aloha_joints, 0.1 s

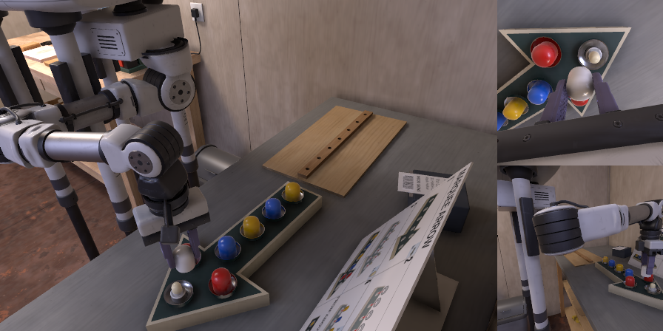R joints 112 93 -81 118 -83 97 -137, 497 -340 119, 0 1 -100, -59 -80 -1, 35. Torso joints 612. Base. Camera 831 -654 597, -42 72 -56, 89 46 -7
[1.952, 1.621, -1.412, 2.051, -1.444, 1.687, -2.394, 0.32, 0.612, 0.000, 0.000, 0.000]

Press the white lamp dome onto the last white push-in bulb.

[1.957, 1.619, -1.428, 1.983, -1.471, 1.686, -2.464, 0.00, 0.612, 0.000, 0.000, 0.000]
